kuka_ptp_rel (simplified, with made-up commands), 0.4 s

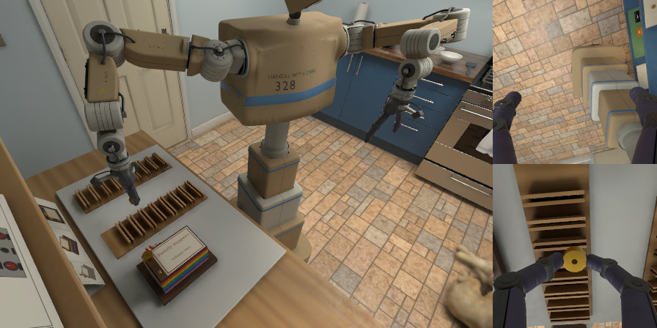R joints 52 114 -88 106 -54 5 -106, 104 -621 124, -1 0 -100, -98 -19 1, 22, tips 0 -20 145, 0 18 146. L joints 112 33 -99 121 -83 19 -92, 322 217 266, -3 -1 -100, 0 -100 1, 126, tips 0 72 146, 0 -71 147. Torso joints 655. Base. Camera 759 -580 786, -65 37 -67, 47 88 4

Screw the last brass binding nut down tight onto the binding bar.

R: PTP_REL {A1 0.44, A2 -17.40, A3 19.71, A4 -12.46, A5 -19.74, A6 -2.20, A7 -11.69}
R: GRIP(6.6)
L: PTP_REL {A1 0.00, A2 0.08, A3 0.04, A4 0.23, A5 0.02, A6 -0.04, A7 0.17}
